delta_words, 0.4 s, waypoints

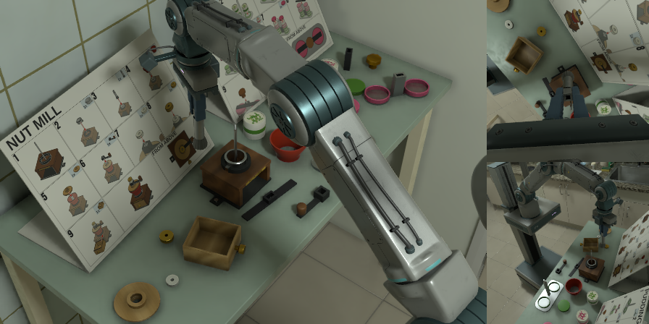R -98 849 1015, 0 100 0, -44 0 90, 14. Camera 1095, -1 70 72, 100 1 0

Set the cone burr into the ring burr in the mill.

R right 68 up 47 away 36 ccw 24 close 13
